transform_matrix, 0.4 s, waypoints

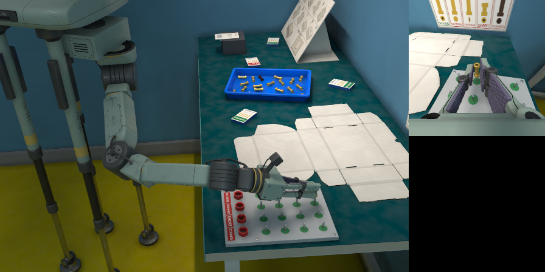R 939 -223 70, 77 54 -34, 58 -82 0, 13. Base. Camera 1121 -1182 839, -38 76 -53, 91 41 -7
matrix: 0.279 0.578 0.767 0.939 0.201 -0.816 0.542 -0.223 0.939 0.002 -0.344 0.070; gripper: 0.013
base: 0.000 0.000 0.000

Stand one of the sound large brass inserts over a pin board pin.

matrix: 0.280 0.579 0.766 0.940 0.205 -0.815 0.542 -0.223 0.938 0.005 -0.346 0.049; gripper: 0.008
base: 0.000 0.000 -0.001
